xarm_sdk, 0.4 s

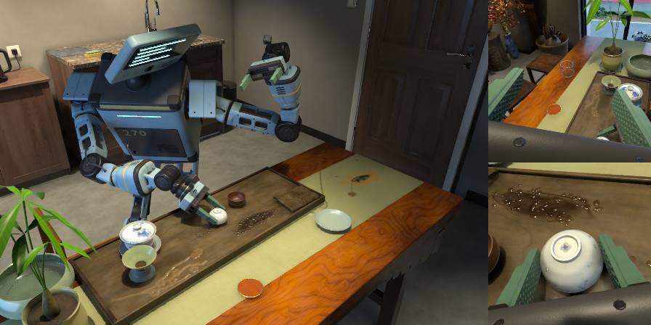R 490 338 27, 22 82 -53, 97 -25 0, 62. L 376 462 446, 93 -28 -24, -35 -89 -31, 96. Camera 1524 504 799, -87 -6 -48, -7 100 0
right.set_servo_cartesian([489.7, 338.3, 27.3, -180.0, -58.0, 75.2])
right.set_gripper_position(478)
left.set_servo_cartesian([375.7, 462.4, 445.8, -127.6, -67.3, -71.6])
left.set_gripper_position(742)

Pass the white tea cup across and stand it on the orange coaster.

right.set_servo_cartesian([489.9, 334.6, 69.1, -181.1, -67.9, 76.2])
right.set_gripper_position(401)
left.set_servo_cartesian([392.7, 439.8, 424.7, -167.1, -71.7, -37.2])
